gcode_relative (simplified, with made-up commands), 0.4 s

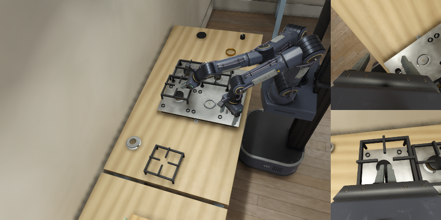R 612 279 973, 68 2 -73, 2 -100 0, 8. L 307 462 1021, 11 13 -98, 77 -64 0, 87. Base. Camera 201 1274 2180, 30 -53 -80, -93 -35 -12

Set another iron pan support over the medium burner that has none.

T1 G91 G1 X-3.3 Y11.0 Z-30.7 A0.0 B0.0 C0.0 S0.3
